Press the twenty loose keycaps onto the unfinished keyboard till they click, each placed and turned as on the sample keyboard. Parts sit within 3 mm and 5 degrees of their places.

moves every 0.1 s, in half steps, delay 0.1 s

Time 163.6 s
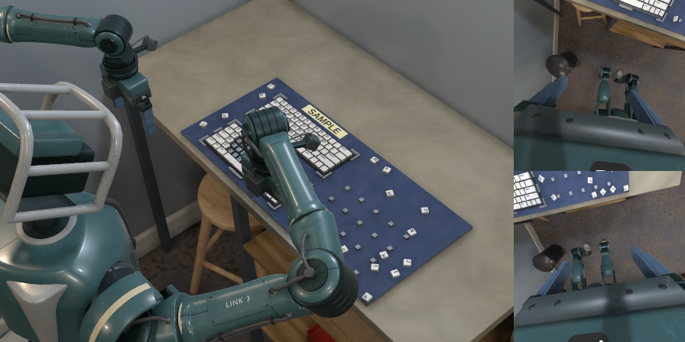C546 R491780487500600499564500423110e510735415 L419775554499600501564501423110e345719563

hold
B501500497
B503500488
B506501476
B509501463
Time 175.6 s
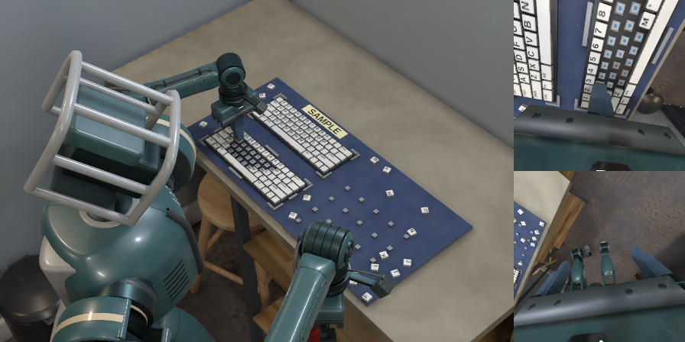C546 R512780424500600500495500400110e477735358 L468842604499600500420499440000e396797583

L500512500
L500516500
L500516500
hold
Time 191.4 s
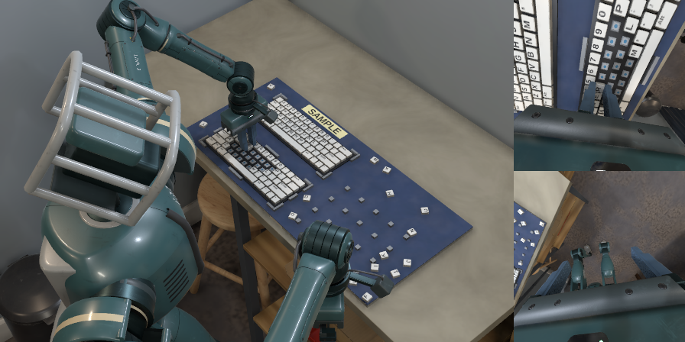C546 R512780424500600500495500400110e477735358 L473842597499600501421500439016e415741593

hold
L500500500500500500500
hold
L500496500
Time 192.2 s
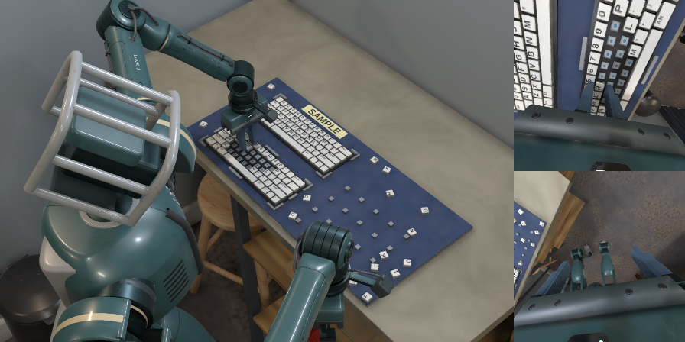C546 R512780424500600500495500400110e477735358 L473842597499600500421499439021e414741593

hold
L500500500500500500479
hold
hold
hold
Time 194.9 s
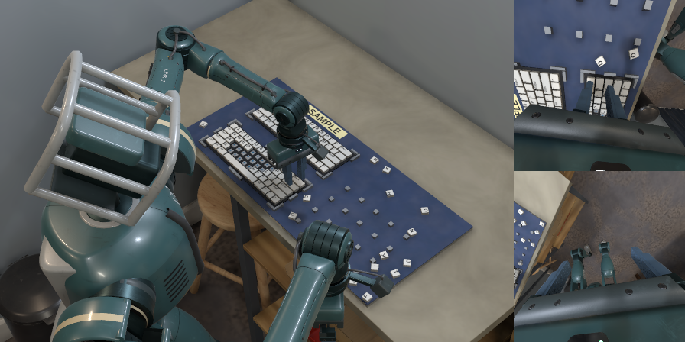C546 R512779424500600499495499400110e477735358 L506836556499600501413500451024e445772598

L584500395500512500500e622588452
L581502395500510500500
L581506395500510500500
L581508395498510499500
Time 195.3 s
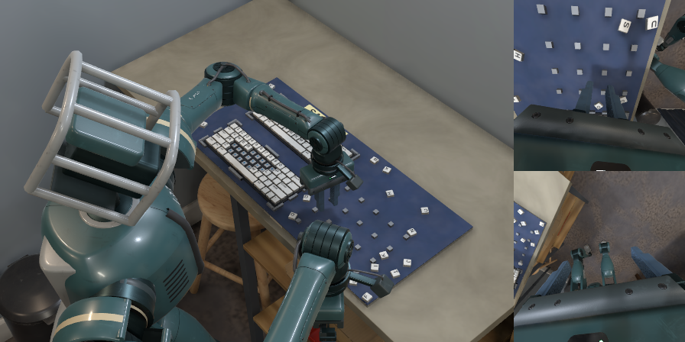C546 R512779424500600499495499400110e477735358 L523836534499600501409499458024e470788585

L582508394498510499500
L581512395500512500500
L582514394501512498500
L580514400500510497500
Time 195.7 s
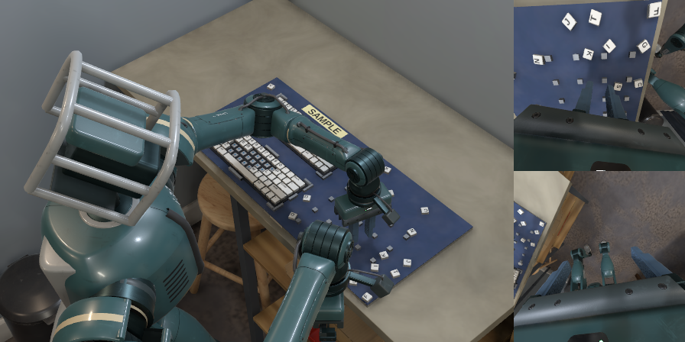C546 R512780424500600499495499400110e477735358 L540838512499600502406499465024e490794565

L567514415500508497500
L551512436498506499500
L531510461498504499500
L517506480
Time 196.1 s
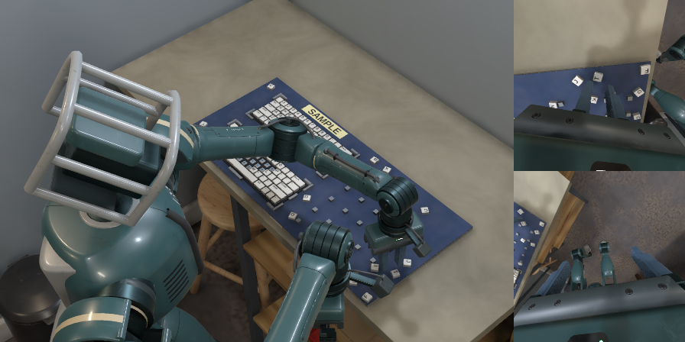C546 R512780424500600499495499400110e477735358 L551840498499600502405499470024e499794549

L506504492
hold
hold
L500500500500502500500
hold
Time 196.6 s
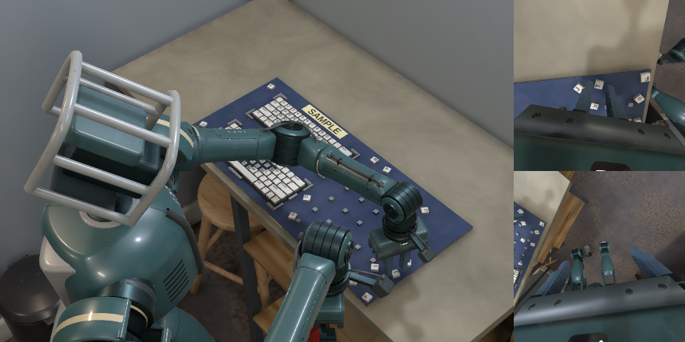C546 R512780424500600500495500400110e477735358 L552841497500600501405500470024e499795548

hold
L502512501
L502520501
L500518500
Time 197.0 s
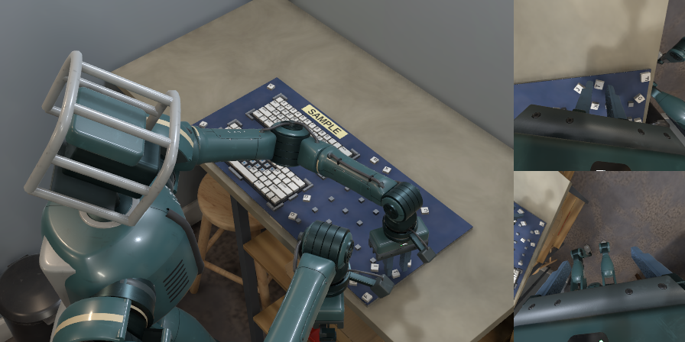C546 R512780424500600500495500400110e477735358 L552842497499600501404500470024e499795548

L500508500
hold
hold
L500500500500500500489
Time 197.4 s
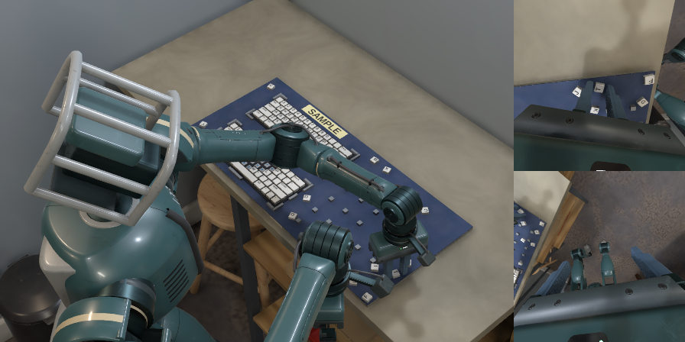C546 R512780424500600500495500400110e477735358 L552844497499600501404500471024e499796548

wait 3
L500500500500500500496
hold
hold
L500486500
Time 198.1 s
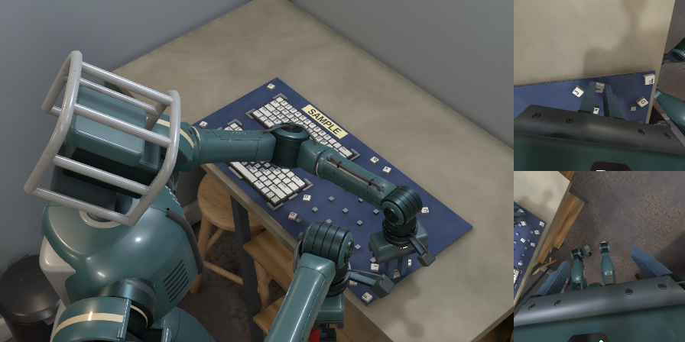C546 R512780424500600500495500400110e477735358 L552844497499600501404500471015e499796548

L496472505
L481470526500496500500
L459480552500494500500
L437486580500492500500
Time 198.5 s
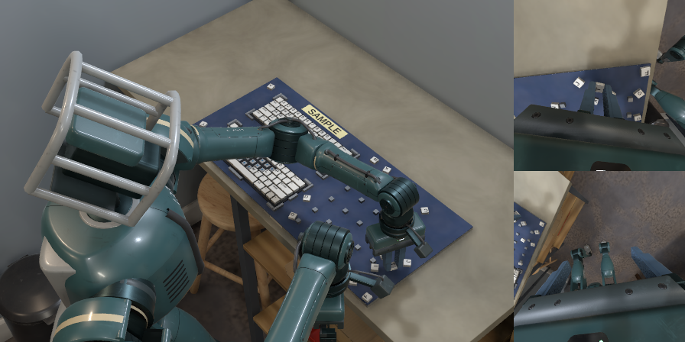C546 R512780424500600500495500400110e477735358 L548839502500600501405500468015e496795554

L421486603500490500500e431492609
L413486612499488502500e416482615
L410488612500488503500
L410492612500488503500
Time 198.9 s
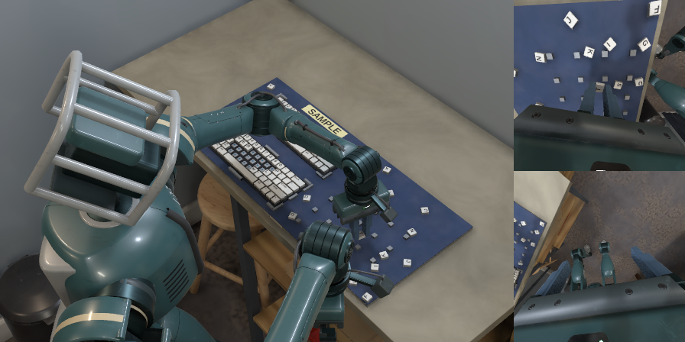C546 R512780424500600500495500400110e477735358 L531836524500600501408501461015e479792577

L410494612500488503500
L411498614499488502500
L411500614500488500500
L411502614502488501500
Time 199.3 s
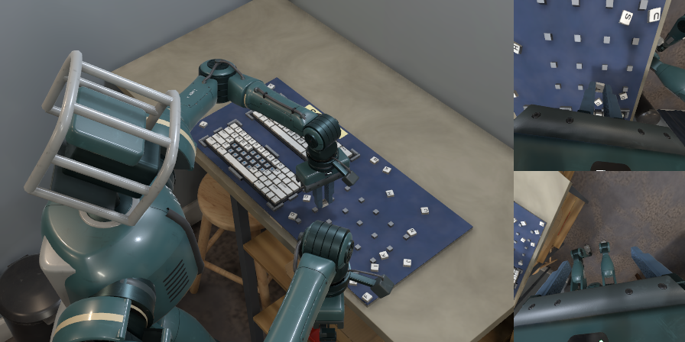C546 R512780424500600500495500400110e477735358 L512836547500600501412500453015e454779595

L413504612502488501500
L413506612499488502500
L413508612500488500500e395386495
L411512614500488500500e405402482
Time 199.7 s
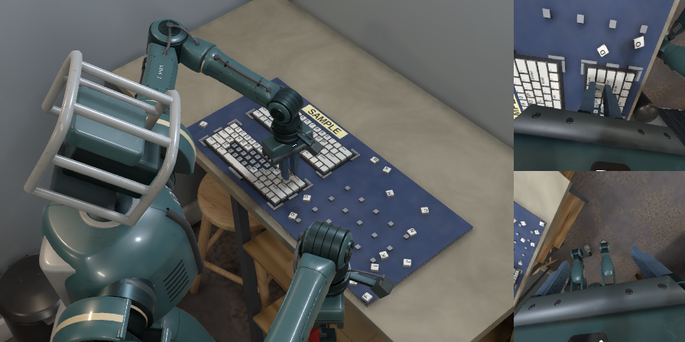C546 R512780424500600500495500400110e477735358 L494837571499600500416500446015e430755598

L415514609500488500500
L428514594502490501500
L445512571502494501500
L465508544502496501500
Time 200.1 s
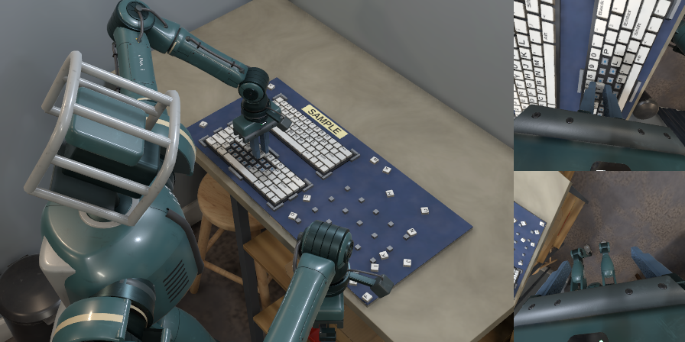C546 R512780424500600500495500400110e477735358 L479840590499600500420500440015e418742594

L482506524
L492504509
L497502503500500500500
hold
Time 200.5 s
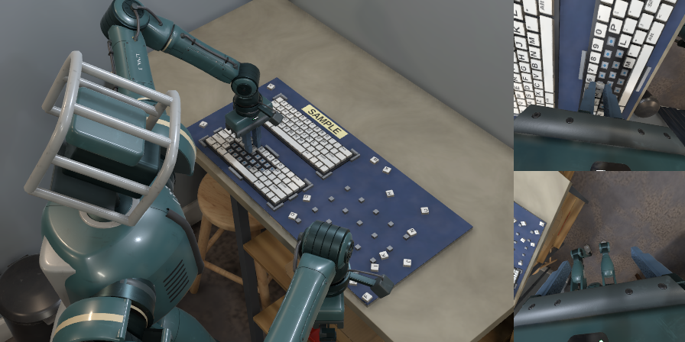C546 R512780424500600500495500400110e477735358 L476841593499600501421500439015e416741593

hold
L501506498
L500512500
L500510500
L500506500500500500510
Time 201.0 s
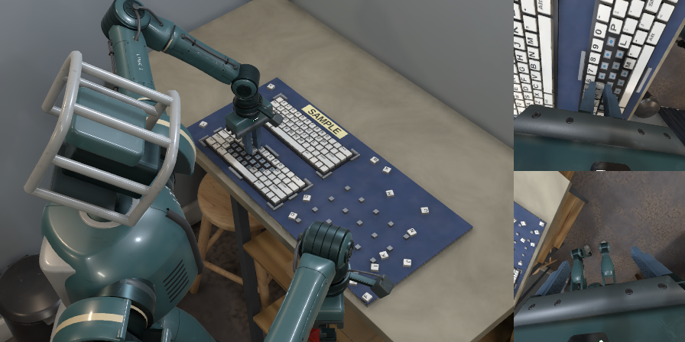C546 R512780424500600500495500400110e477735358 L476842593499600500421499439015e417742594

L500502500500500500506
hold
hold
hold
L500496500
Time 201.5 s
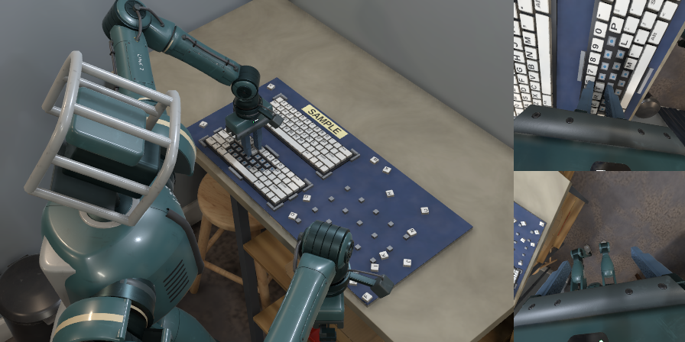C546 R512780424500600500495500400110e477735358 L476842593499600500421499439021e417742594

L500494500
hold
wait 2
L500500500500500500479
hold
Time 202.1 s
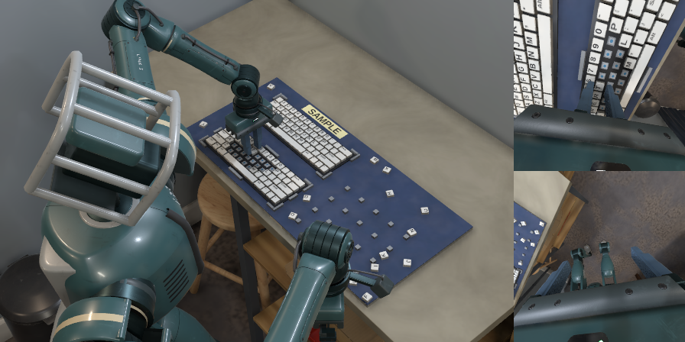C546 R512780424500600500495500400110e477735358 L476842593499600500421500439021e417741594

hold
hold
hold
hold
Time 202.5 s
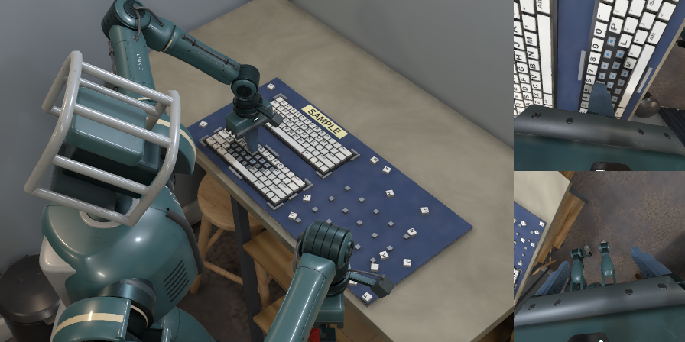C546 R512780424500600500495500400110e477735358 L476842593499600500421500439000e417741594

L500502500
L500506500
L500512500
L500516500
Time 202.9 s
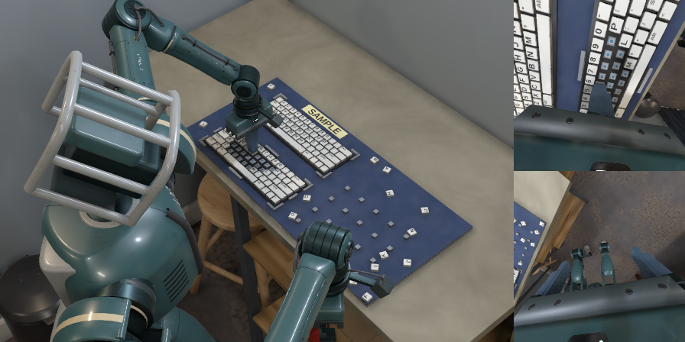C546 R512780424500600500495500400110e477735358 L476842593499600501421500439000e417742594

L500516500
L500516500
hold
hold
L500498500
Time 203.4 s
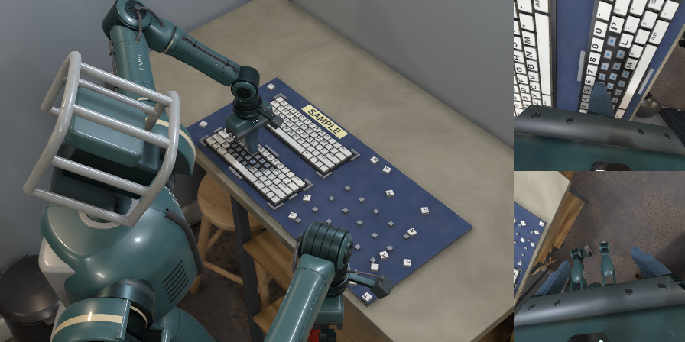C546 R512780424500600500495500400110e477735358 L476843593499600501421500439000e418742594

L497482503500498500524
L479472519500494500500
L456472536500488500500
L430480561500480500500
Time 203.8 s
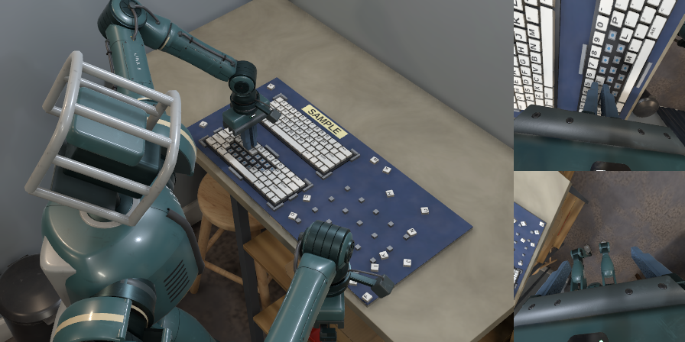C546 R512780424500600500495500400110e477735358 L472838597499600501423499436016e413738591

L414488577500474500500
L405498584500470500500
L407508581500470500500
L421516569500476500500
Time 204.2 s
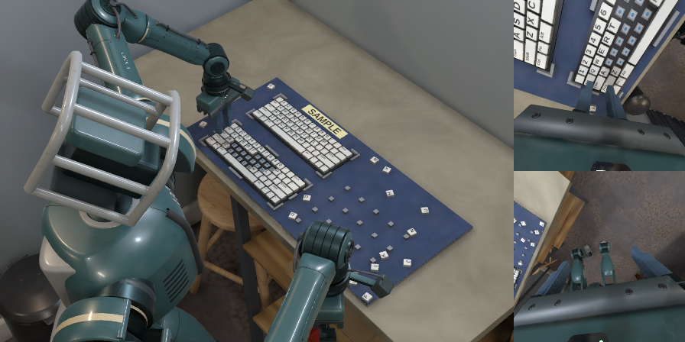C546 R512779424500600500495500400110e477735358 L453838613499600500438499422024e404734586

L439518553500482500500
L462514533500490500500
L480508517500494500500
hold
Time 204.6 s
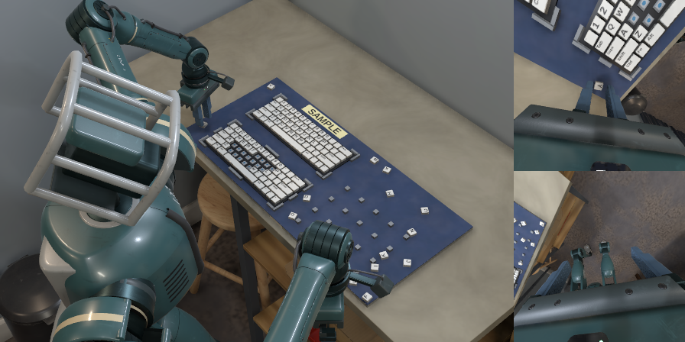C546 R512780424500600500495500400110e477735358 L444841621500600499445499416024e401736586

L499502502
hold
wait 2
L500510500
L500520500
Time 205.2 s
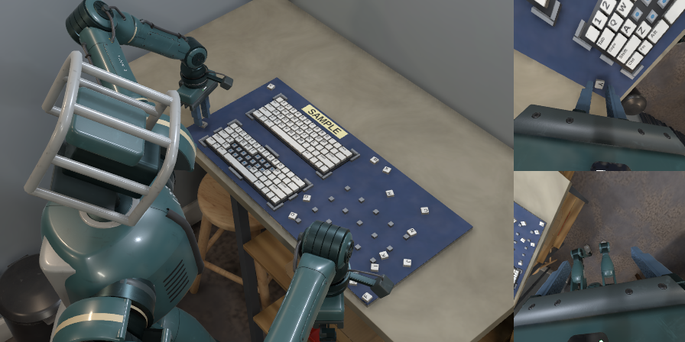C546 R512780424500600500495500400110e477735358 L444841621499600499446499416024e401736586

L500518500
L502508501
hold
L500502500
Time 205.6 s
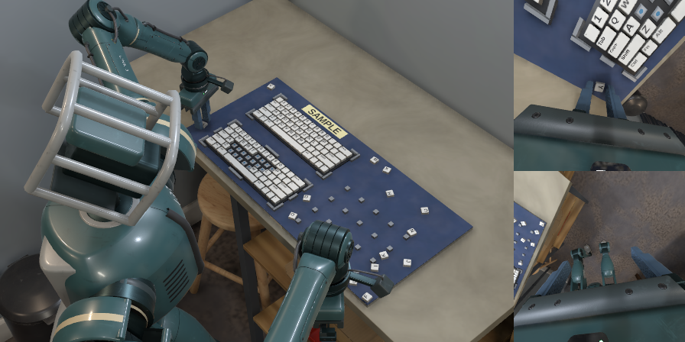C546 R512780424500600500495500400110e477735358 L444844621499600499445499416024e402737587

L500502500502500501489
hold
L501500498500500500500
L500500500500500500496
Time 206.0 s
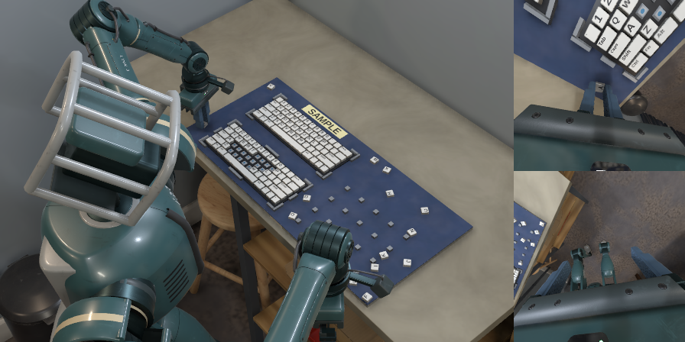C546 R512780424500600500495500400110e477735358 L444844621499600500446500416015e402737587

hold
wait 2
L500484500
L501470498500496500500
L509470489498476499500
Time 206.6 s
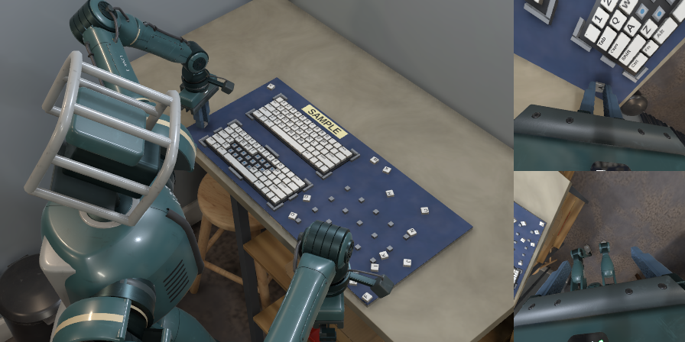C546 R512780424500600499495499400110e477735358 L444842621499600500446500416015e401735586

L521482478498452499500
L534488469499424502500
L542488462499404502500
L546488458500396500500
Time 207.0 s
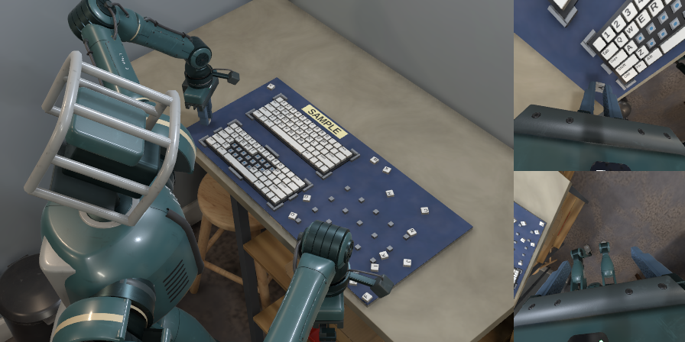C546 R512780424500600499495499400110e477735358 L449838616499600500484499401015e406730586

L547490456500394500500
L547494456498392499500
L547498456498390499500
L547500456500392500500
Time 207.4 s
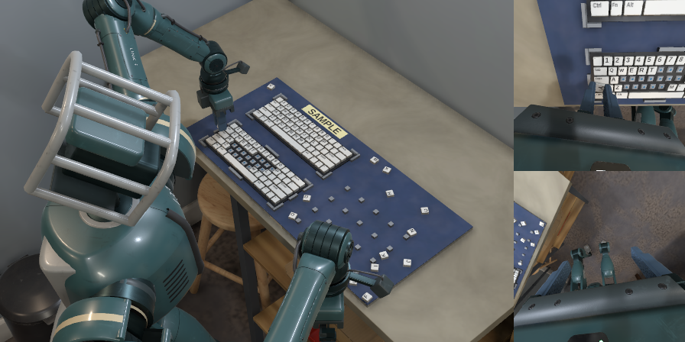C546 R512780424500600499495499400110e477735358 L459836608499600500557500418015e416725585

L546502458500392500500
L546506458500392500500
L548508459500392500500
L547512456500392500500
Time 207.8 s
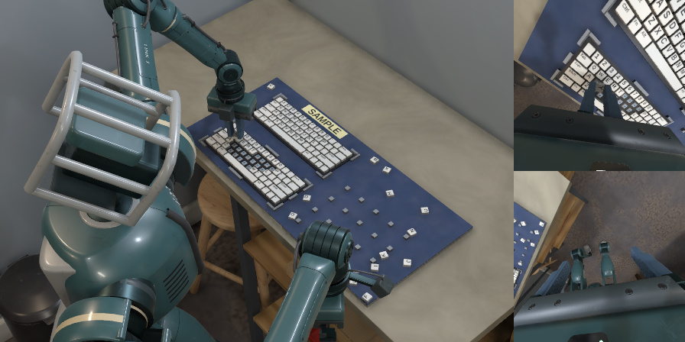C546 R512780424500600499495499400110e477735358 L468837599499600500598501481015e429721585

L545514459500394500500
L537512466501410498500
L529510475501432498500
L519508484500456500500
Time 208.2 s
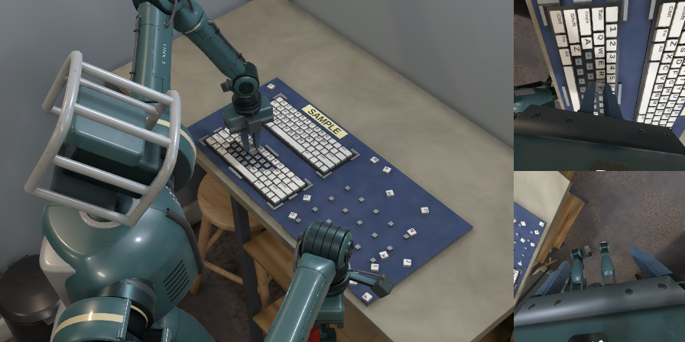C546 R512780424500600499495499400110e477735358 L477839591499600501588501547015e443719583

L509506492500476500500
hold
L501500498
hold
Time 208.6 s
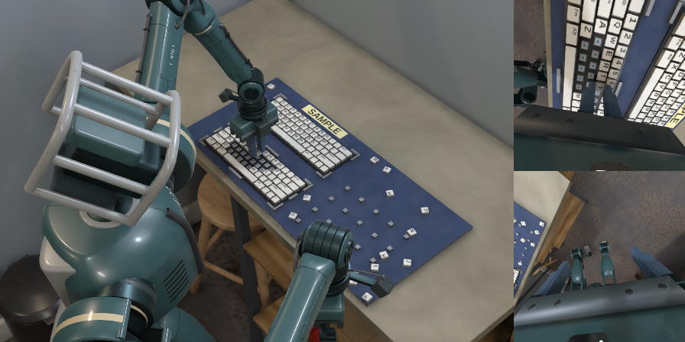C546 R512780424500600500495500400110e477735358 L479840589499600501580500560015e445719582

hold
hold
L500506500
L500510500
L500508500
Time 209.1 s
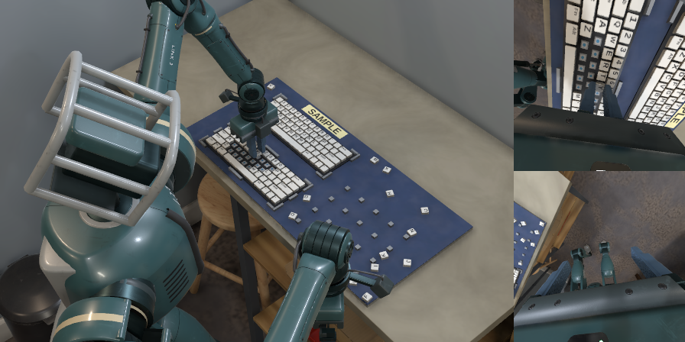C546 R512780424500600500495500400110e477735358 L479841589499600501580501560015e446720583

L500504500500500500510
L501502498500500500506
hold
hold
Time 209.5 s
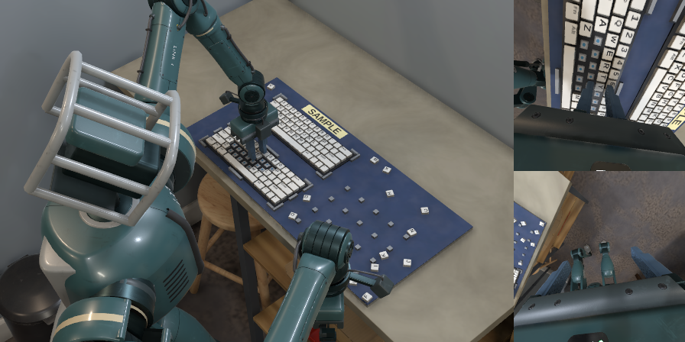C546 R512780424500600500495500400110e477735358 L479842589499600501580501560021e447720583

hold
L499496502
L499494502
hold
hold
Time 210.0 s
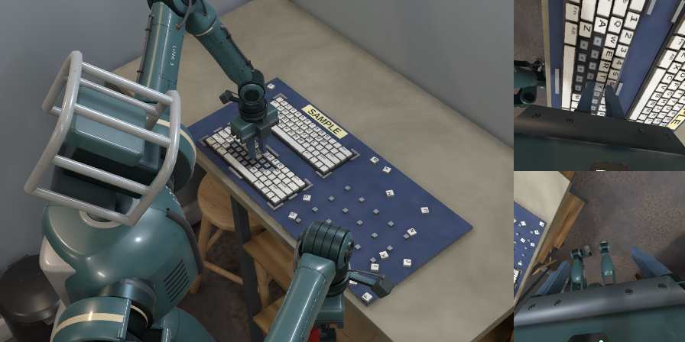C546 R512780424500600500495500400110e477735358 L479841589499600501580501560021e446720583

hold
L500500500500500500479
hold
hold
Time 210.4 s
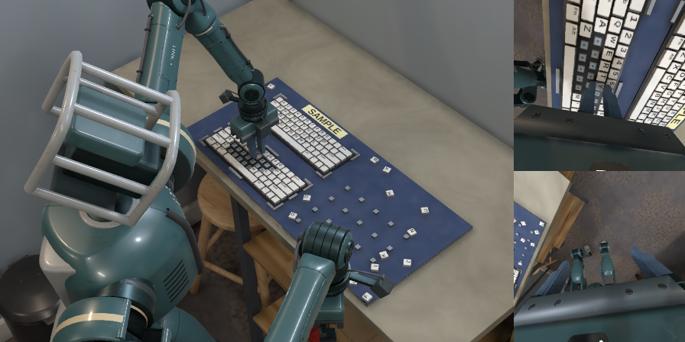C546 R512780424500600500495500400110e477735358 L479841589499600501580501560006e446720583

hold
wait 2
L500502500
L500508500
L500512500
